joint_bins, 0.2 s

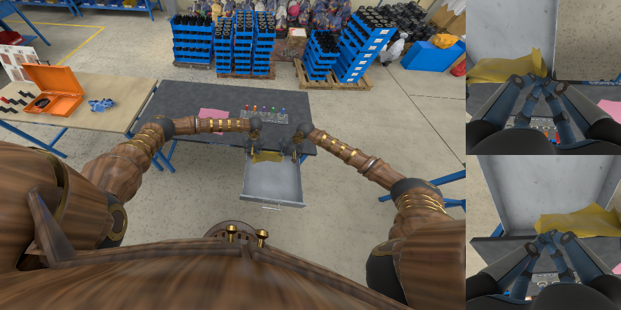R joints 57 59 -105 99 53 -74 4, 661 -243 892, 14 6 -99, 69 71 14, 0, tips 0 -4 181, 12 2 180, 2 16 177, -12 3 180. L joints 23 61 -101 89 52 -74 29, 658 -37 892, 15 -5 -99, -70 70 -15, 2, tips 0 8 182, 16 -2 180, 1 -13 180, -9 -3 180. Torso joints 516. Base. Camera 104 7 1744, 50 8 -86, 15 -99 0

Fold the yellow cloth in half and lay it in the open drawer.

111 129 136 130 132 115 142 0 128 128 128 128 128 128 128 128 128 128 128 128 147 134 126 140 139 123 118 1 128 128 128 128 128 128 128 128 128 128 128 128 128 128 128 128
